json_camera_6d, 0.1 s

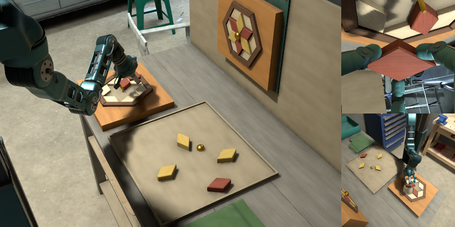R -171 -170 1791, 12 20 97, -64 -73 23, 50, tips 0 -32 152, 29 17 152, -30 17 152. Base. Camera 1098, -6 -78 -62
{"arm": {"position": [-0.171, -0.170, 1.791], "rotation": [-0.758, 0.651, -0.037, -0.640, -0.733, 0.230], "gripper": 0.050, "thumb": [0.000, -0.032, 0.152], "index": [0.029, 0.017, 0.152], "middle": [-0.030, 0.017, 0.152]}, "base": [0.000, 0.000, 0.000]}

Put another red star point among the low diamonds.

{"arm": {"position": [-0.204, -0.159, 1.811], "rotation": [-0.574, 0.762, -0.299, -0.818, -0.516, 0.255], "gripper": 0.035, "thumb": [0.000, -0.026, 0.150], "index": [0.019, 0.014, 0.149], "middle": [-0.019, 0.011, 0.148]}, "base": [0.000, 0.000, 0.000]}
